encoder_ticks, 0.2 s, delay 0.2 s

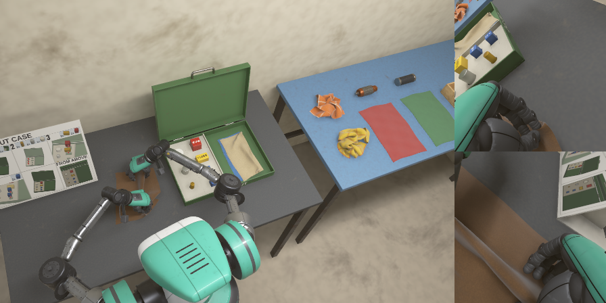R joints 74 29 -65 64 -88 65 133, 614 -95 16, -1 0 -100, 32 95 0, 38, tips 15 20 125, 21 72 126, 4 72 125, -13 71 122, -28 73 109. L joints 76 30 -76 94 96 -66 -43, 448 -32 36, -1 0 -100, 17 99 0, 0, tips 16 -45 122, 21 -58 126, 4 -55 124, -12 -52 122, -28 -53 109. Torso joints 240. Base. Camera -244 205 1637, 40 -37 -83, -53 -84 12
2885,2377,1312,2775,1046,2792,3564,38,15,20,125,21,72,126,4,72,125,-13,71,122,-28,73,109,2918,2388,1179,3118,3145,1300,1563,0,16,-45,122,21,-58,126,4,-55,124,-12,-52,122,-28,-53,109,240,0,0,2048

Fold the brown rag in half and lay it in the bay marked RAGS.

2888,2367,1310,2763,1045,2792,3563,24,15,26,124,21,65,125,4,65,125,-13,65,122,-28,67,109,2918,2388,1179,3117,3146,1300,1563,0,17,-54,119,20,-48,122,4,-53,123,-12,-52,121,-28,-53,109,240,0,0,2048
